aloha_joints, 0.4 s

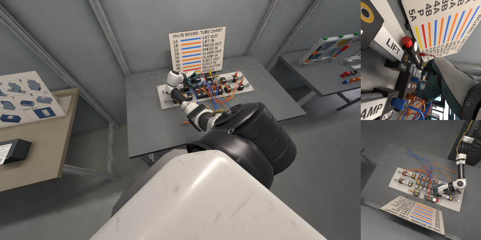R joints 26 22 53 -41 -79 34, 419 -588 76, -57 -49 -66, 62 -78 4, 11, tips 18 28 107, 17 65 108, 6 43 72, -10 40 63, -22 40 58. Torso joints 429. Base. Head -45 60. Camera 40 -52 695, 35 -35 -87, -71 -71 0
[0.447, 0.383, 0.925, -0.722, -1.372, 0.598, 0.11, 0.018, 0.028, 0.107, 0.017, 0.065, 0.108, 0.006, 0.043, 0.072, -0.010, 0.040, 0.063, -0.022, 0.040, 0.058, 0.429, 0.000, 0.000, 0.000, -0.784, 1.047]

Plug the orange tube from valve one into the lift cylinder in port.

[0.271, 0.386, 1.362, -0.734, -1.482, 0.706, 0.10, 0.017, 0.029, 0.106, 0.017, 0.064, 0.108, 0.006, 0.043, 0.074, -0.010, 0.040, 0.066, -0.021, 0.039, 0.059, 0.429, 0.000, 0.000, -0.001, -0.783, 1.047]
